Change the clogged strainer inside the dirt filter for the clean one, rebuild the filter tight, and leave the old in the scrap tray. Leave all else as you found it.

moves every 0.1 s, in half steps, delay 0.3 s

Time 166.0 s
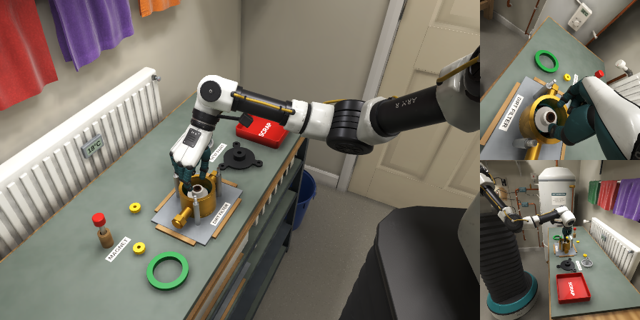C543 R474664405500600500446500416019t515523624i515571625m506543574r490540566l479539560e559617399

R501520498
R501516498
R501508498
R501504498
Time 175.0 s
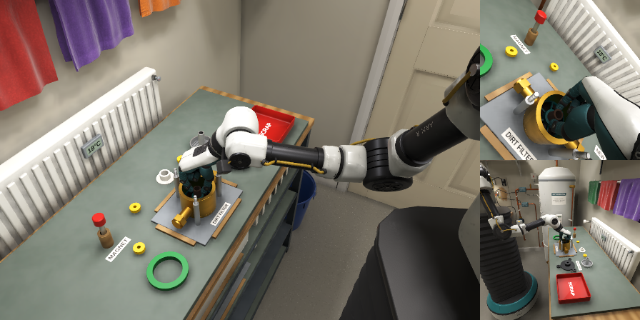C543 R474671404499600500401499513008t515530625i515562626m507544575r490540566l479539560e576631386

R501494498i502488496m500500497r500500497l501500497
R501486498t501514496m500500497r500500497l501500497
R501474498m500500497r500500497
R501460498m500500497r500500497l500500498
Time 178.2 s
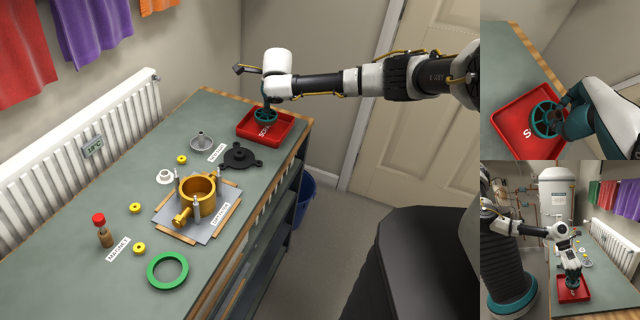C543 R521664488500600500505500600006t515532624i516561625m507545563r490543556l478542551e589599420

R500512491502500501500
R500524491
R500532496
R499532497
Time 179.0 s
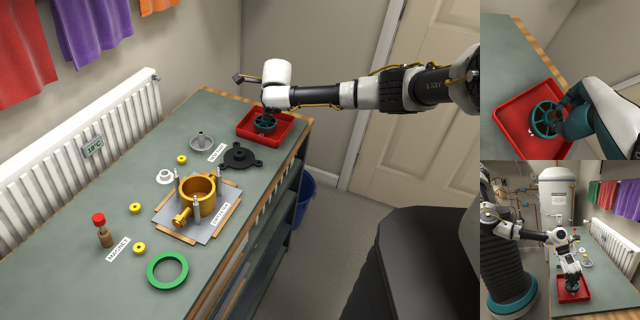C543 R521672487500600501505499600006t515532624i516561625m507545563r490543556l478542551e586606416

hold
hold
Rt503513496
hold
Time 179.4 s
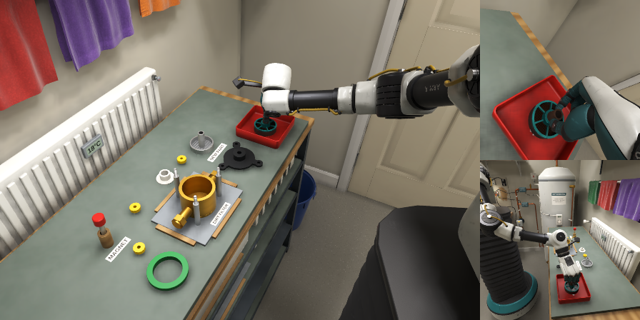C543 R521673487500600501505499600006t515532624i516561625m507545563r490543556l478542551e586607415

Rt501507498i500494498
Rt499500500i500499500
Rt499498500i500502500
Rt499496500i500504500
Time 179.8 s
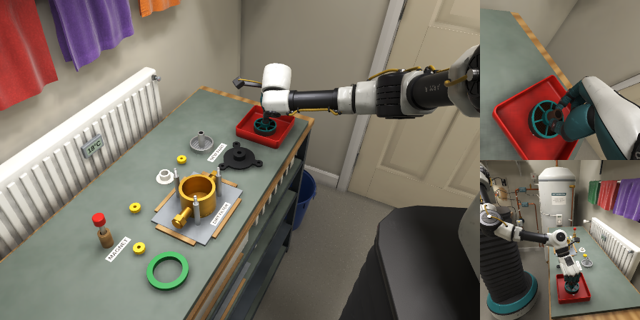C543 R521673487500600501505499600007t517532624i516561625m507545563r490543556l478542551e586607415

Rt499490500i500510500m500500502r500499502l500499501
Ri500510500m500498506r500497503l501498505
Rm500498507r500498506l500499504
Rt500498500m499499507r500499504l500500504
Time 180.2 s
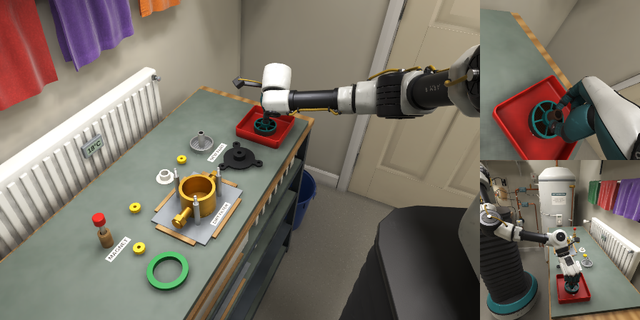C543 R521673487500600501505499600018t515524624i515569625m507545564r490542557l478541551e586607415

Rm499500506l501499504
Rr500500502
R499498497500512500500r500500502l501499503
R498502499498532499500i499500500r500500502
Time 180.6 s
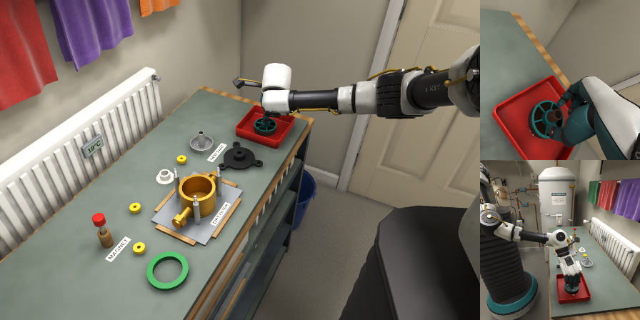C543 R521673487500600501505499600023t515520624i516573625m506543572r490540561l478540556e586607415

R499508497498536499500r500500502
R498516495498522499500r500500502
R500518496r500500502
R501514498
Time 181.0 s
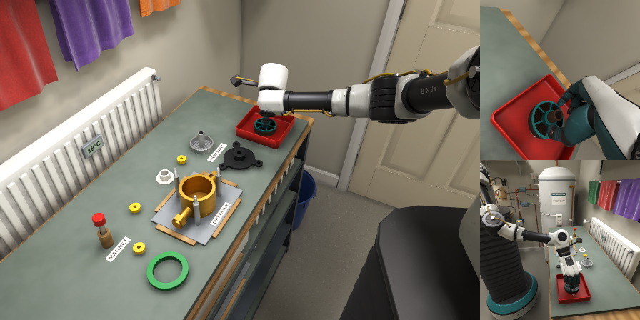C543 R521675487500600500522500597023t515520624i515574625m506543574r490540564l479539559e579610412

R502508497
R502502497
hold
hold
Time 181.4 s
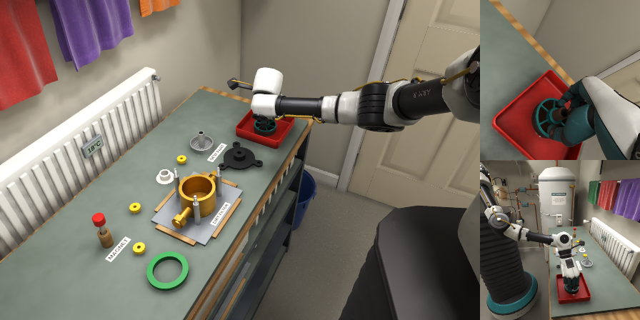C543 R521678487500600500523500597023t515520624i515574625m506543574r490540566l479539559e576612410

hold
R501496498t500505500i500495500
hold
Ri500495500
Rt500504500i500495500
Ri500495500
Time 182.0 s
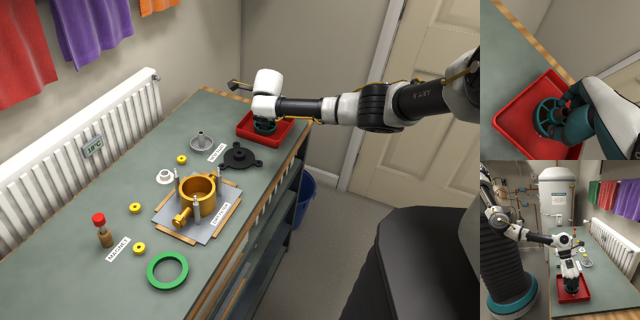C543 R521678487500600500523500597018t515524624i515571625m506543574r490540566l479539559e576612410

Rt500504500i500495500
Rt500502499i500497499
Rt500507498i501493498m500500498r500500498l500500499
Rt501511497i502489497m500500497r500500497l500500497
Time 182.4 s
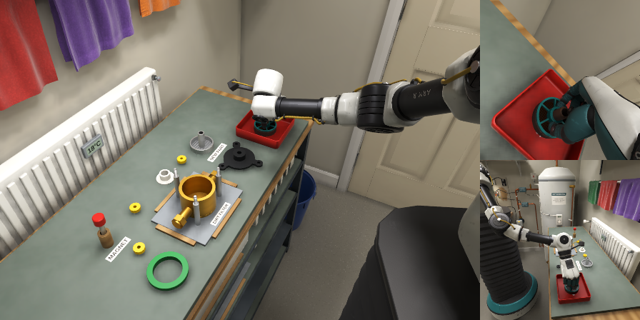C543 R521678487500600500523500597014t515526625i515567626m506543574r490540566l479539559e576612410

Rm500500497l501500497
R499492497i501489497m500500497r500500497
R500486496m500500497r500500497l501501498
R502474497m500500497l500500498
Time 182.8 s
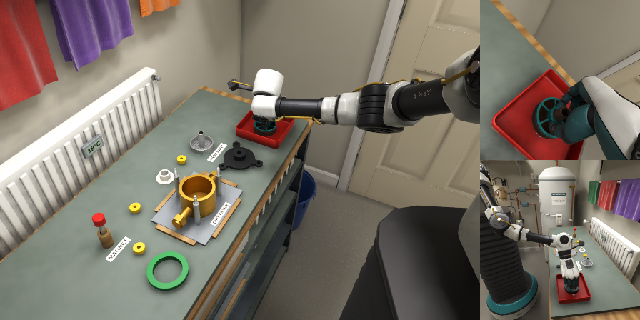C543 R521678487500600500523500597013t515527624i516566625m506544572r490540564l479539557e576612410

R502460497t501511497m500500497r500500497l500500498
R501450498m500500497l500500498
R501446498m500500497r500501497l500501498
R490452492500496500500
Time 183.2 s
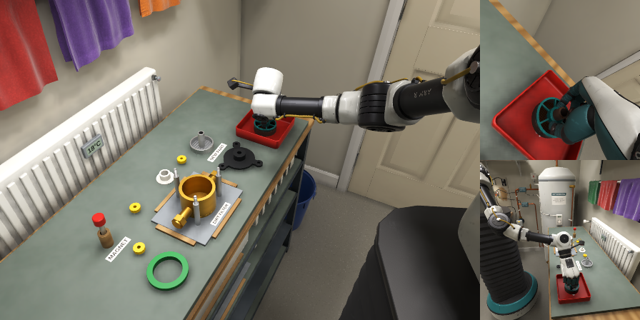C543 R521674487500600500523500597013t515527624i515566625m506544567r490540560l479540554e578611412

R468462484500486500500t501511498m500501498l500501498
R435478469500470500500m500501498r500501498
R400488454500454500500
R378496444500444500500
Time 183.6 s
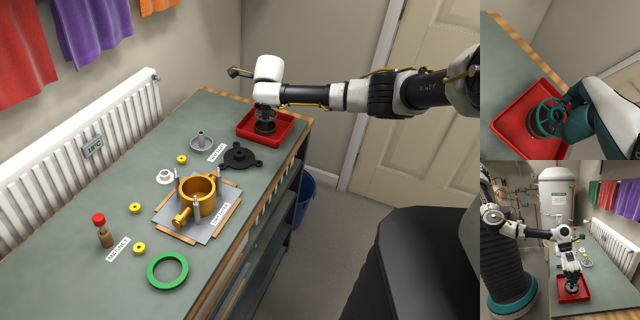C543 R520666487500600500521500598013t515527624i515566625m506544565r490541558l479540552e581607415

R370502442500442500500r499502499l500501500
R370506442502440501500
R370510442502440501500
R387510449502446501500
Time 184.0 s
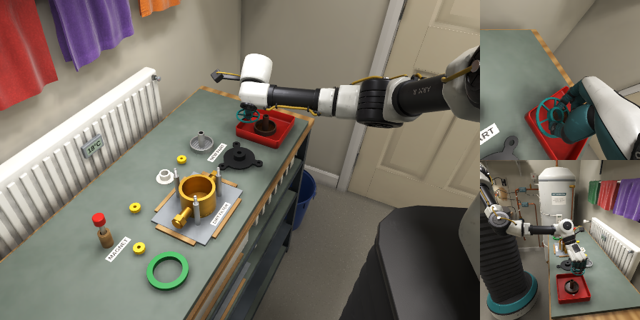C543 R497665476500600500485500599013t515527624i515566625m506545563r490542556l478541551e570613408

R413508459500460500500
R448506474500474500500
R477500487
R497498496
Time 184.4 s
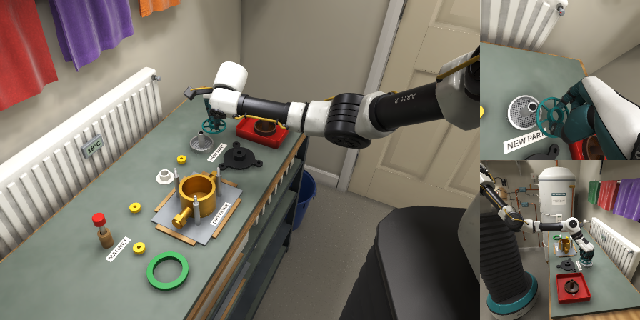C543 R476667467500600500454500589013t515527624i515566625m506545563r490543556l478542551e553614399

R505494498501500503500
R505496498
hold
hold
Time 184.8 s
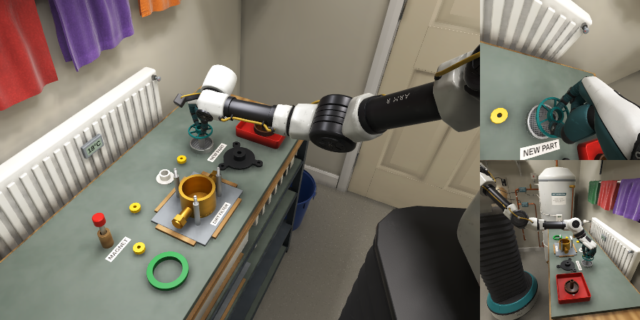C543 R471668465501600500447500585013t515527624i515566625m506545563r490543556l478542551e551614398

R502498497
R500500496
R502502497
R501500498
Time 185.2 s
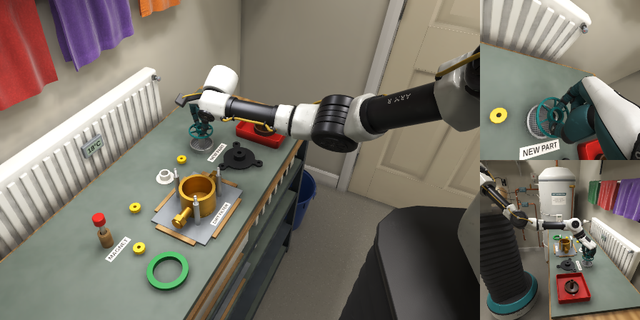C543 R471668465500600500447500585013t515527624i515566625m506545563r490543556l478542551e551614398

hold
R502498497
hold
R502500497
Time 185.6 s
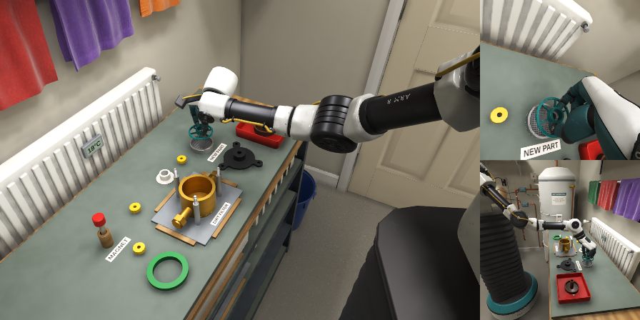C543 R471669465500600500447500585013t515527624i515566625m506545563r490543556l478542551e550614397

R501502498t500511497
R502504497
hold
R504498497
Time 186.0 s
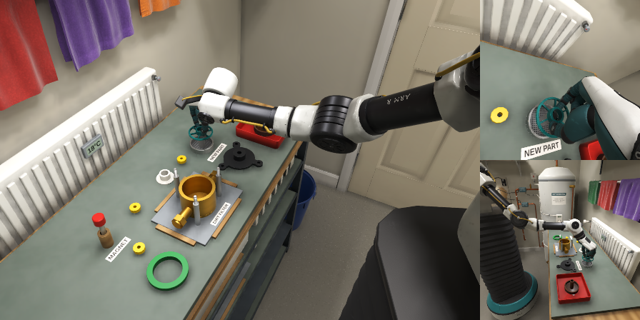C543 R471670465500600500447500585013t515527624i515566625m506545563r490543556l478542551e550614397

hold
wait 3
R504494497
hold
hold
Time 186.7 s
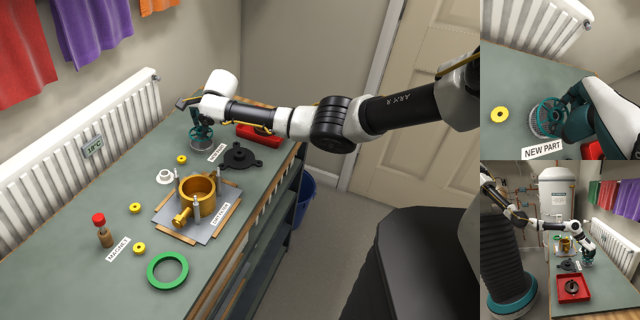C543 R471671465500600500447500585013t515527624i515566625m506545563r490543556l478542551e550614397

hold
R502502497
R502510497
R502522497
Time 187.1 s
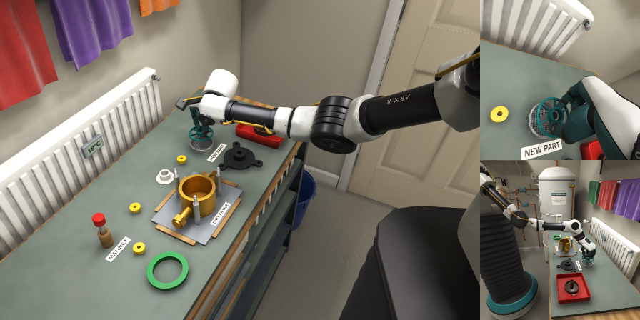C543 R471671465500600500447500585013t515527624i515566625m506545563r490543556l478542551e550614397

R502530497
R502528497
R504518497
R503508499
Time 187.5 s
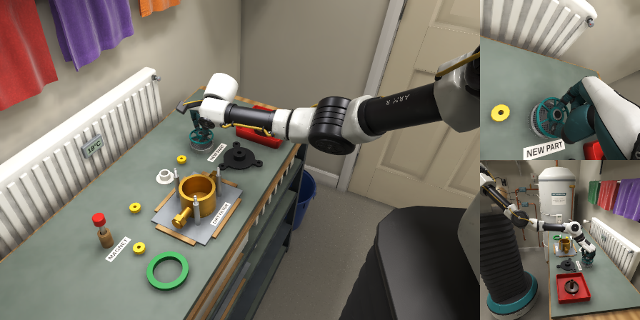C543 R471675465500600500447500585013t515527624i515566625m506545563r490543556l478542551e548614396

R504504497
R502500497
hold
hold
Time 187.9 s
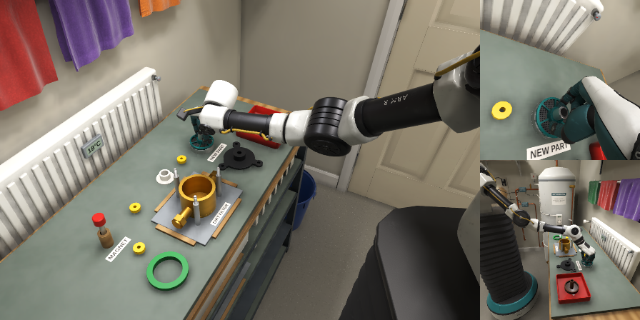C543 R471679465500600500447500585013t515527624i515566625m506545563r490543556l478542551e547614395

hold
Rt500506499i501495499
Rt501500500i500499500
R504492497t500498500i500502500
R504488497t500497500i500503500
R503480499
R501474498m500500501r500500501
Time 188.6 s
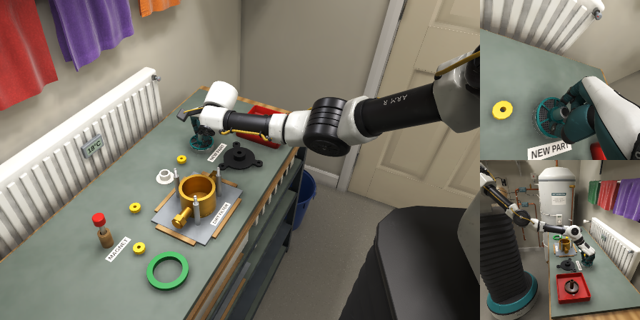C543 R471679465500600500447500585015t515526624i515567625m506545563r490543556l478542551e546614395

R502474497t500499500m500499505r500499502l500500503
R502478497i500501500m500500506r500498506l501498505
R504484497m500500506r500499504l501498506
Rm500500505r500499506
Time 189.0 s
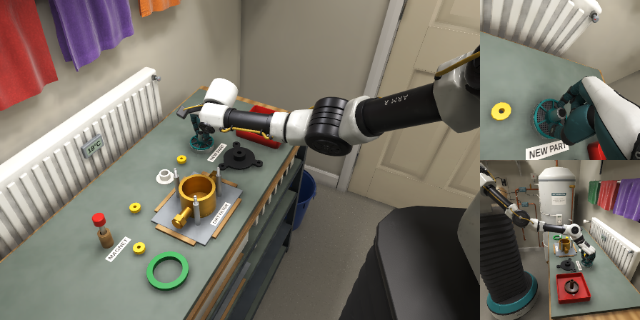C543 R471676465500600500447500585018t515524624i515570625m506544563r490543556l478542551e548614396

Rm500499505r500499505l500500502
Rl500500502
Rm500500502
Rt500505500i500495500m500501501r500500501l501499502
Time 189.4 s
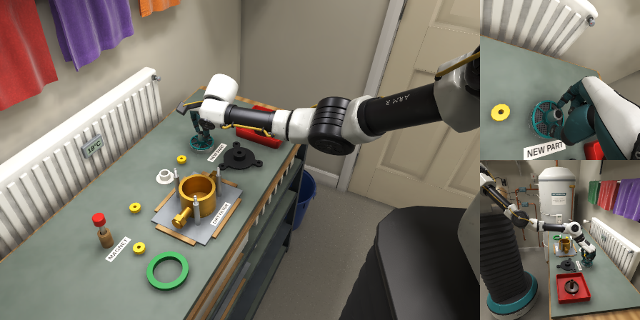C543 R471674465500600500447500585019t515523624i515571625m506544571r490541563l479540557e549614396

hold
Ri500495500
Rt500504500i500495500
Rt500504500i500495500
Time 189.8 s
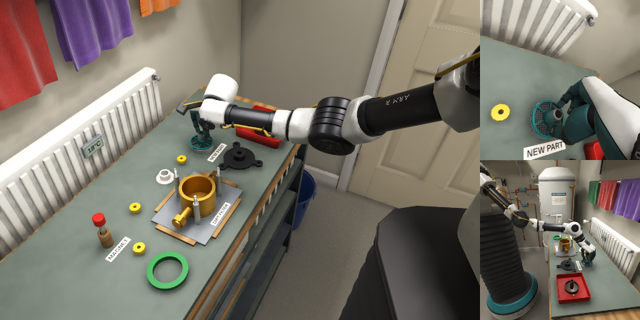C543 R471674465500600500447500585013t515527624i515567625m506544574r490540566l479539560e549614396

Rt500504500i501494500
Rt500504500i501494500
Rt500503499i500496499l500500499
Rt501508498i501492497m500500498r500500498l500500498
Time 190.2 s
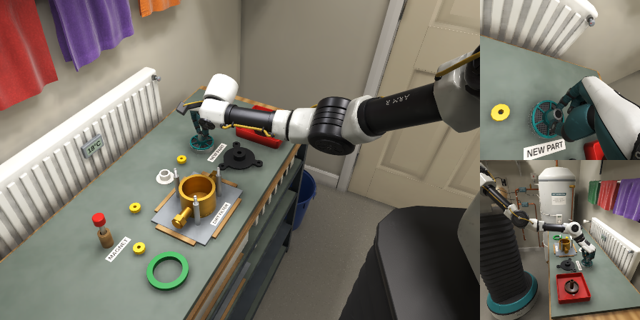C543 R471674465500600500447500585008t515530624i515563626m506544574r490540566l479539560e549614396

Rt501513496i502487495m500500497r500500497l501500497
R501492498t501513496m500500497r500500497
R501484498t501515496i502487496m500500497r500500497l501500497
R501472498t501514496m500500497r500500497
R504458497t501512497i502489497m500500497r500500497l500500498
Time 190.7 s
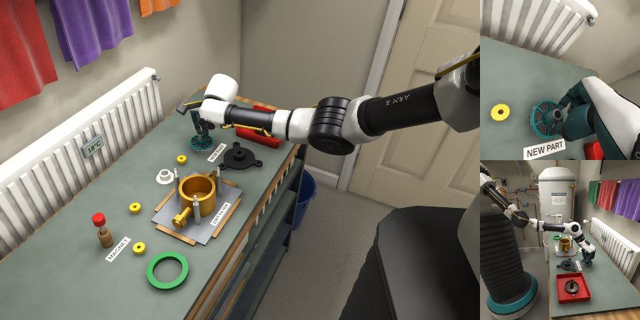C543 R471674465500600500447500585006t515531624i516561625m506544572r490540564l479539558e549614396

R503444486500496500500t501507498i501493498m500500497r500500497l500500498
R503434465500486500500t501509497i501491497m500500497l500500498
R504430438500474500500t501510497i501490497m500500497r500501497l500501498
R506430407498464499500t501512496i502488496m500500497l500501498
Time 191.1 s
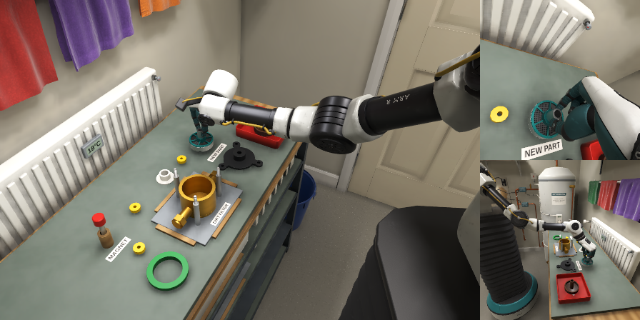C543 R471667465500600500446500584006t515532624i516561626m507544568r490540560l479539554e552614398

R506432389498456499500t501514496i502487496m500500497
R506434378498450499500m500501498r500501499l500501499
R506438373498448499500
R507448371498448499500i502486495r500501499l500501499
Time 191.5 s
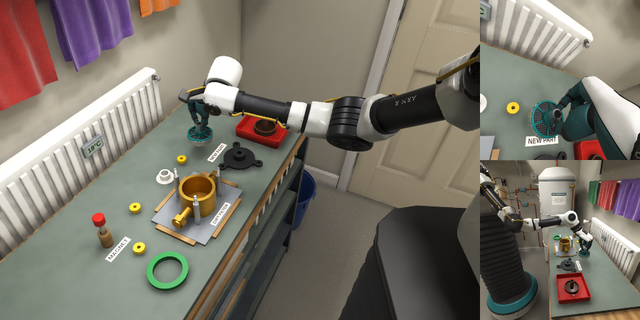C543 R472656452500600500432500573006t515532624i515561625m507544564r490541558l479540552e564617402

R504462372498446499500
R504482372498446499500
R504504381497452501500r499501499
R504530406497462501500
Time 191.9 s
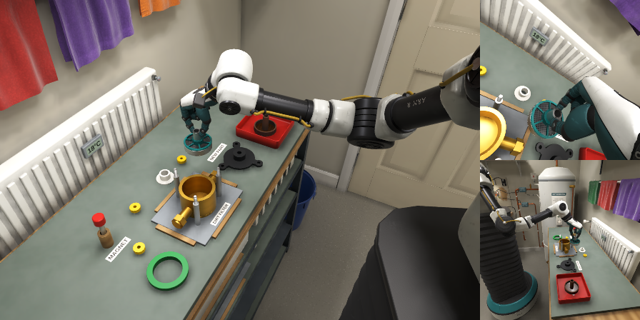C543 R473645425500600501409500542006t515532624i515561625m507545563r490542556l478541551e572618403

R503546437498474499500
R500546468
R500532488500496500500
hold
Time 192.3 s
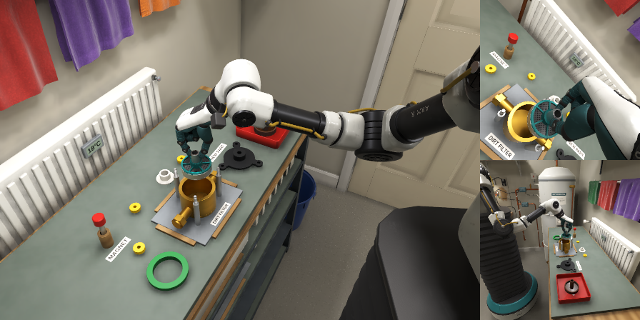C543 R474649406500600500401500516006t515532624i515561625m507545563r490542556l478542551e575625396

R501502498
hold
hold
hold
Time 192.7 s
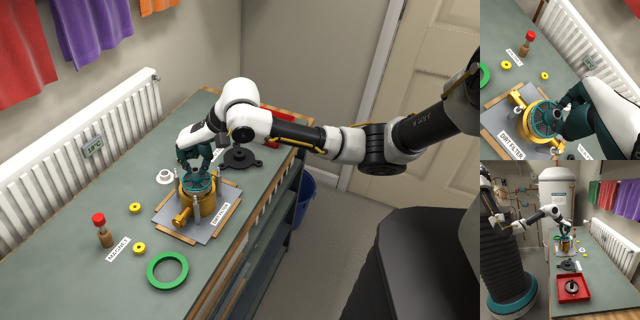C543 R474654405500600500401500514006t515532624i515561625m507545563r490542556l478542551e575627393

hold
hold
R498498499
hold
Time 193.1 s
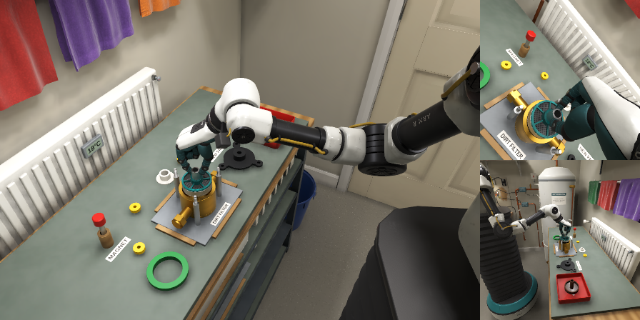C543 R474654405500600500401500514006t515532624i515561625m507545563r490542556l478542551e575627393

hold
hold
R501498498498500503500
R503498499
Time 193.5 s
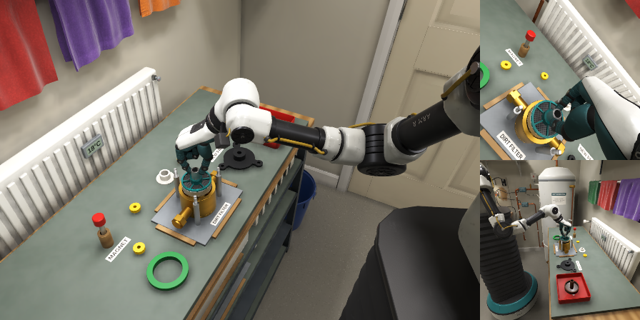C543 R474654405500600500401500514006t515532624i515561625m507545563r490542556l478542551e575627393

R504500500497500505500
R503498499499500506500
R503500499
hold
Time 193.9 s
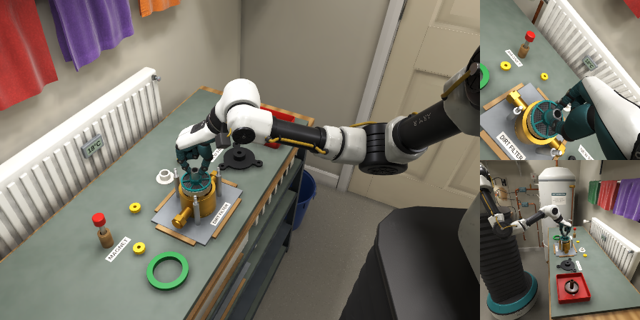C543 R474654405499600499401499514006t515532624i515561625m507545563r490542556l478542551e576626394

R501500498
hold
R499500497
R499500497
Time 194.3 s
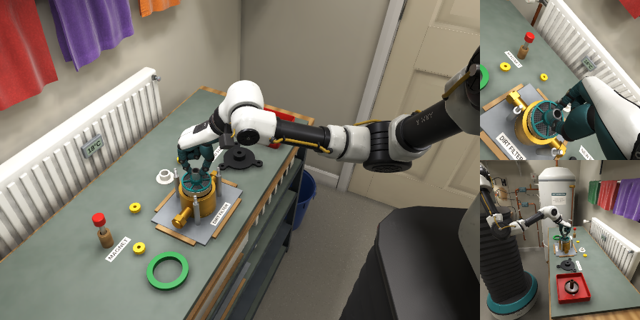C543 R474655405496600499401497514006t515532624i515561625m507545563r490542556l478542551e578626395

R499502497
R501504498
hold
hold
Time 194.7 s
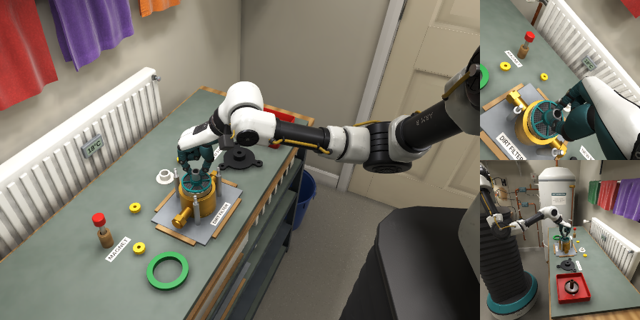C543 R474656405496600499401497514006t515532624i515561625m507545563r490542556l478542551e578626394

hold
R500504496
R500512496
R500522496
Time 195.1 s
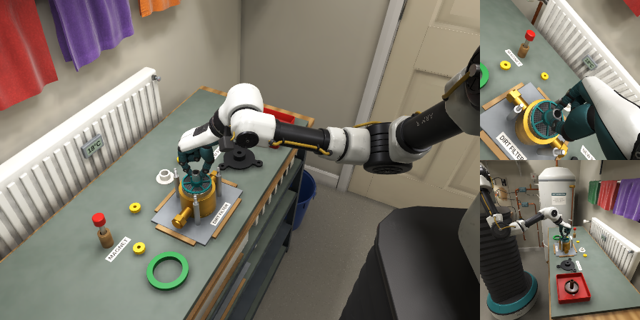C543 R474657405496600499401497514006t515532624i515561625m507545563r490542556l478542551e578626394

R501526498
R501526498
R501526498
R501526498
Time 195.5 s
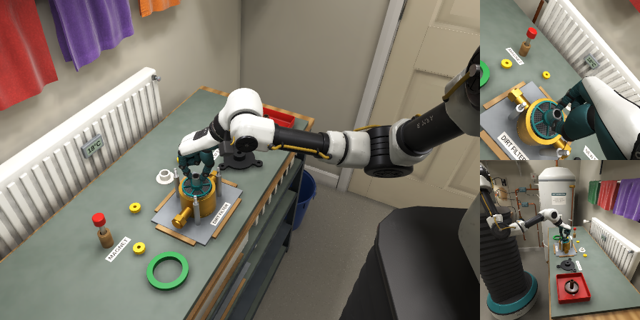C543 R474662405496600499401497514006t515532624i515561625m507545563r490542556l478542551e578628392

R499526497
R501524498
R499518497
R501512498
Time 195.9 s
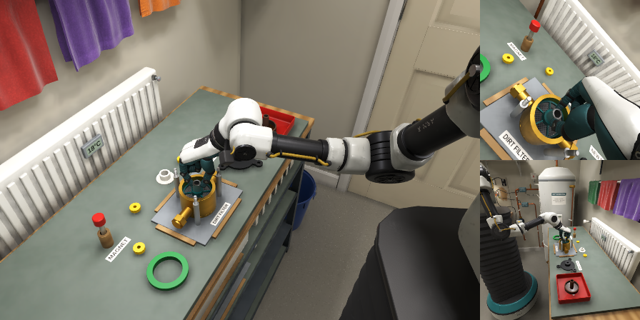C543 R474667405497600499401497514006t515532624i515561625m507545563r490542556l478542551e578629389

R501506498
hold
hold
hold
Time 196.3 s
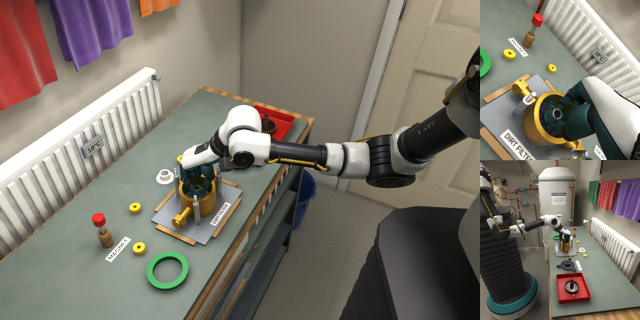C543 R474670405496600499401497514006t515532624i515561625m507545563r490542556l478542551e578630388

Rt501507498i501493498
R499496497500498500500t499500500i500499500
R499494497t500498500i500502500
R501490498500500500500t500496500i500504500
R501482498t501494500i500507500m500500502r500499502l500499501
